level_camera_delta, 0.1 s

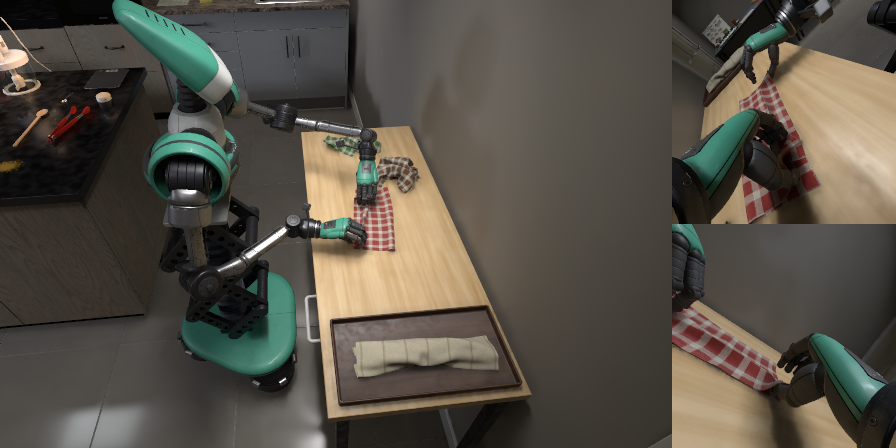R 77 971 913, 72 70 -4, 69 -72 -4, 23, tips 15 28 124, 21 66 126, 4 66 125, -13 66 121, -28 68 109. L 94 981 1141, -1 100 -1, 7 1 100, 55, tips 15 -12 124, 21 -81 125, 4 -82 125, -12 -82 121, -28 -84 109. Base. Camera 1863, 0 70 71, 100 0 0

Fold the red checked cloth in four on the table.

R499500500500500500499t500500500i500500500m500501500r500500500l500500500 L501501504t500501500i500499500m500500500r500500500l500500500 B500500500
